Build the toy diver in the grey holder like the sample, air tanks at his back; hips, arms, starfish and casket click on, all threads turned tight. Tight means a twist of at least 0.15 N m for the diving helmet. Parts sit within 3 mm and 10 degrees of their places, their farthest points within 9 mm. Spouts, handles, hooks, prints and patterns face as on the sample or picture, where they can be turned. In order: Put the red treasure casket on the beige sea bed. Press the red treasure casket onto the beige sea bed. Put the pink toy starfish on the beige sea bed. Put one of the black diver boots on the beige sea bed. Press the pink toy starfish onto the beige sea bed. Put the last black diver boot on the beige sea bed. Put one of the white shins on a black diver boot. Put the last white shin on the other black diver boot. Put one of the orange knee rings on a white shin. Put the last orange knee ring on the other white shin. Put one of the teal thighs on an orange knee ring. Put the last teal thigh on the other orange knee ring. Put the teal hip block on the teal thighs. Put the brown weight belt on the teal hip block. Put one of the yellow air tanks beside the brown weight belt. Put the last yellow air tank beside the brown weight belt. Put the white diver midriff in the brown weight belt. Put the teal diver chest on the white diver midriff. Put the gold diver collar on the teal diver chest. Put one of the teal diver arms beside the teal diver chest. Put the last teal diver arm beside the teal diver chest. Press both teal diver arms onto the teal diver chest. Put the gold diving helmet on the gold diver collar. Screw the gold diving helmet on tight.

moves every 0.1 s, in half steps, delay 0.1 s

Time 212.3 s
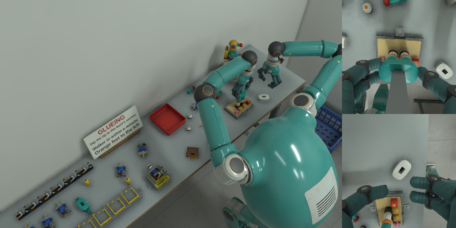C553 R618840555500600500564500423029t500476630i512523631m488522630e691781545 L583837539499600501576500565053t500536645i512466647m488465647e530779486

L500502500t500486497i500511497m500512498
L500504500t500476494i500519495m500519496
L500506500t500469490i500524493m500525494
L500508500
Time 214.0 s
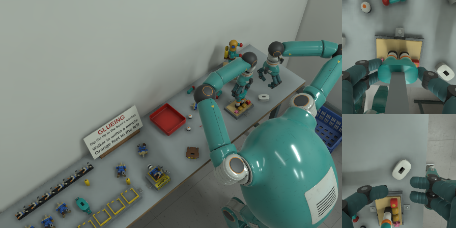C553 R618840555500600500564500423029t500476630i512523631m488522630e691782545 L583839539498600501576500565051t500534645i512466646m488465646e530780486

L500496500t500501500i500499500m500499500
Lt500502500i500498500m500498500
Lt500503500i500497500m500497500
Lt500503500i500497500m500497500
Li500497500m500497500
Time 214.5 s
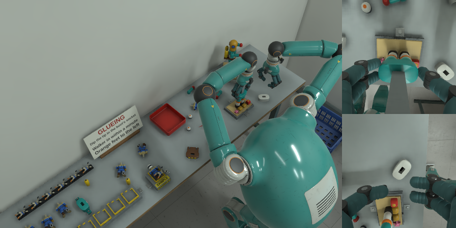C553 R617840555500600500564500423029t500476630i512523631m488522630e691781545 L583839539499600501576500565057t500538645i512464646m488462646e530780486

Lt500502500m500498500
Li500498500m500499500
Lt500501500
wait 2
L498488498500510500500
L496476492500522500500
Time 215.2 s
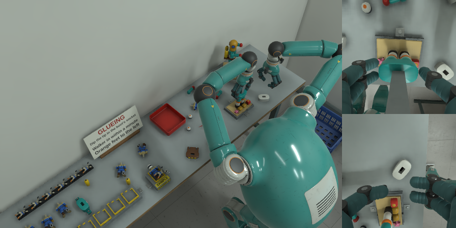C553 R617840555500600500564500423029t500476630i512523631m488522630e691781545 L583838539499600501576500565062t500540645i512461646m488460646e530779486

L490470478498536500500
L483470462498550500500t500504500i500496500m500496500
L475480448498556500500t500507500i500494500m500494500
L469494438498558500500
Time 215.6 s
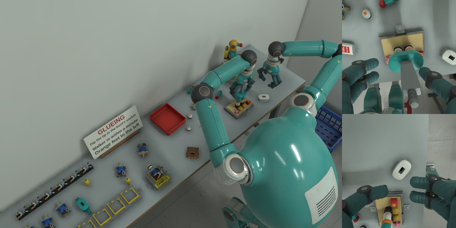C553 R618840555500600500564500423029t500476630i512523631m488522630e691781545 L581832534499600501590500543063t500541645i512460646m488460646e525777484

L467504434498556500500
L465510431498554500500e440506471
L463516425498554500500e435508465
L457522421498558500500e435516463
